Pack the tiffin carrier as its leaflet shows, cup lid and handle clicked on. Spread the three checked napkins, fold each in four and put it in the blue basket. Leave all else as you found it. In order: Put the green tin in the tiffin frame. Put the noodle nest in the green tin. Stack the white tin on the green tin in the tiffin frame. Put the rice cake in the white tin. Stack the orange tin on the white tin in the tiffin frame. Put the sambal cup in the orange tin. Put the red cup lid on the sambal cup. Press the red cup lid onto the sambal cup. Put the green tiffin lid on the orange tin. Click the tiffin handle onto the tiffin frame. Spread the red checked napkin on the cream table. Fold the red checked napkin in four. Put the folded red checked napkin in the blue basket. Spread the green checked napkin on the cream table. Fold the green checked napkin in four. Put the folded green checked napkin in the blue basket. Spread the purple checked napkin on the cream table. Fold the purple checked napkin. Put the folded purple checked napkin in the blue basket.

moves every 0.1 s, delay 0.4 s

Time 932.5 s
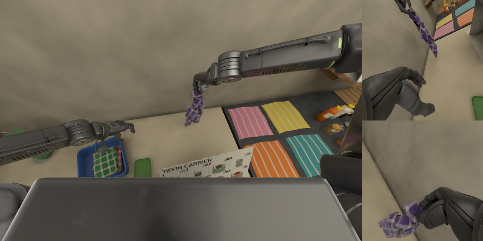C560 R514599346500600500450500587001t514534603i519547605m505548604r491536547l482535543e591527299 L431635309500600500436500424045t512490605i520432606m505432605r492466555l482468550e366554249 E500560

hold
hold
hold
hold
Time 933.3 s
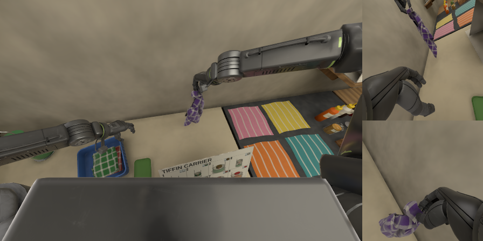C560 R514599346500600500450500587001t514534603i519547605m505548604r491536547l482535543e591527299 L431635309500600500436500424045t512490605i520432606m505432605r492466555l482468550e366554249 E500560

hold
hold
hold
hold
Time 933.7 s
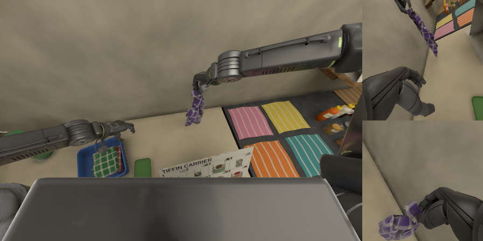C560 R514599346500600500450500587001t514534603i519547605m505548604r491536547l482535543e591527299 L431635309500600500436500424045t512490605i520432606m505432605r492466555l482468550e366554249 E500560

hold
hold
hold
hold
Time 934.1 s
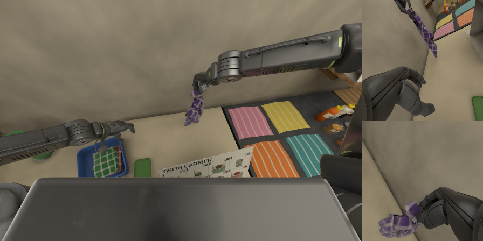C560 R514599346500600500450500587001t514534603i519547605m505548604r491536547l482535543e591527299 L431635309500600500436500424045t512490605i520432606m505432605r492466555l482468550e366554249 E500560

hold
hold
hold
hold
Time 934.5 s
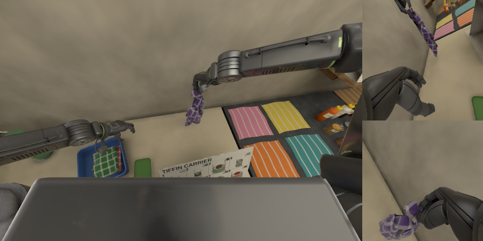C560 R514599346500600500450500587001t514534603i519547605m505548604r491536547l482535543e591527299 L431635309500600500436500424045t512490605i520432606m505432605r492466555l482468550e366554249 E500560

hold
hold
hold
hold
